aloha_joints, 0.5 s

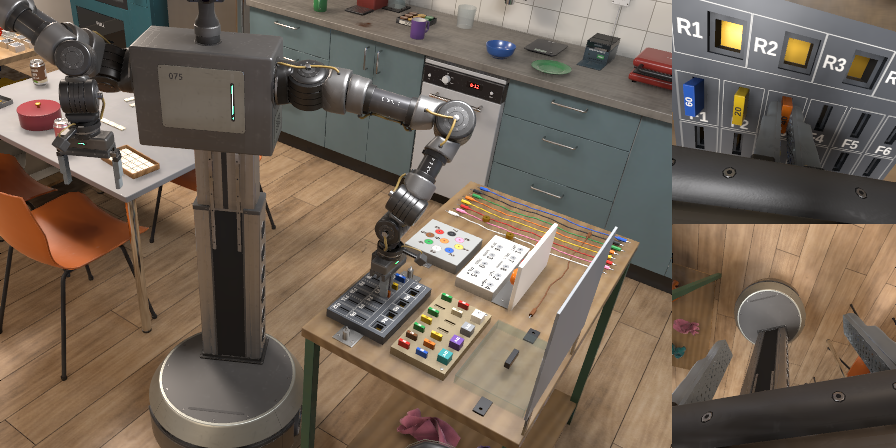R joints 138 26 -125 137 -52 22 -166, 376 -202 355, 0 0 -100, 0 -100 0, 110. L joints 70 82 -120 116 -44 -23 -6, 255 505 19, 1 1 -100, 86 -51 0, 8. Torso joints 896. Base. Camera 1693 430 1169, -83 -4 -55, -9 99 6
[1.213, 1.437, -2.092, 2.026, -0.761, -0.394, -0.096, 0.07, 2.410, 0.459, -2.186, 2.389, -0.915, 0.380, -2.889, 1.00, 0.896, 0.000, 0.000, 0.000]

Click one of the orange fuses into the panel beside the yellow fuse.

[1.209, 1.438, -2.090, 2.029, -0.760, -0.392, -0.095, 0.19, 2.411, 0.459, -2.186, 2.387, -0.915, 0.383, -2.890, 1.00, 0.895, 0.000, 0.000, 0.000]
